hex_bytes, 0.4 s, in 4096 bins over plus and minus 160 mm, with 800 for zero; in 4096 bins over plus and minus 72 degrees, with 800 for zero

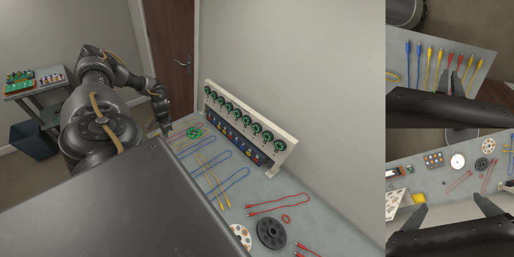R 503 283 -77, 0 100 0, -57 0 82, 110. L -151 676 581, 0 100 0, -57 0 82, 8. Base. Head 55 47. Camera 1559, 0 73 68, 100 0 0

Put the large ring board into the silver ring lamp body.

8008008008008008000007687F07FB801801931904800800800800800
